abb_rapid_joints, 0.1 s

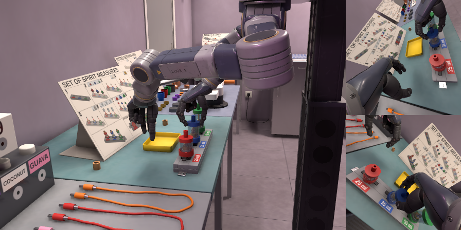R joints -3 55 -95 113 18 -107 96, 300 80 110, 0 0 -100, 98 17 0, 37, tips 16 20 124, 24 72 125, 6 73 125, -10 43 56, -22 42 51. L joints 86 79 -101 107 102 -55 -47, 393 269 133, 0 0 -100, -50 87 0, 52, tips 15 -13 124, 23 -80 125, 6 -80 125, -10 -41 66, -22 -39 59. Torso joints 658. Base. Camera 98 1115 447, 24 -93 -28, -97 -24 -4
T_ROB_R: MoveAbsJ [-3.3,54.6,-94.6,113.1,17.9,-106.7,95.9], vmax, fine, tool0;
T_ROB_R: g_MoveTo 37.5;
T_ROB_R: Set_thumb [15.6,19.7,124.4];
T_ROB_R: Set_index [23.7,71.8,125.5];
T_ROB_R: Set_middle [5.8,72.5,125.4];
T_ROB_R: Set_ring [-9.9,43.3,55.7];
T_ROB_R: Set_little [-21.9,42.0,50.6];
T_ROB_L: MoveAbsJ [86.2,78.7,-101.0,107.0,102.1,-55.1,-47.1], vmax, fine, tool0;
T_ROB_L: g_MoveTo 51.7;
T_ROB_L: Set_thumb [15.4,-13.3,124.2];
T_ROB_L: Set_index [23.5,-79.7,125.2];
T_ROB_L: Set_middle [6.0,-80.5,125.1];
T_ROB_L: Set_ring [-9.9,-40.6,65.6];
T_ROB_L: Set_little [-21.8,-39.4,59.1];
Set_torso [657.7];
Set_base [0.0,0.0,0.0];

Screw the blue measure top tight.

T_ROB_R: MoveAbsJ [-2.9,54.7,-94.8,113.2,18.0,-106.2,95.5], vmax, fine, tool0;
T_ROB_R: g_MoveTo 40.1;
T_ROB_R: Set_thumb [15.6,17.7,124.4];
T_ROB_R: Set_index [23.7,73.8,125.5];
T_ROB_R: Set_middle [5.8,74.5,125.4];
T_ROB_R: Set_ring [-10.3,42.9,55.7];
T_ROB_R: Set_little [-21.3,41.3,51.0];
T_ROB_L: g_MoveTo 51.9;
T_ROB_L: Set_thumb [15.5,-12.8,124.2];
T_ROB_L: Set_index [23.9,-79.9,125.2];
T_ROB_L: Set_middle [6.1,-81.2,125.1];
T_ROB_L: Set_ring [-9.9,-40.6,65.7];
T_ROB_L: Set_little [-20.9,-39.8,59.1];
Set_base [-0.2,0.0,0.0];
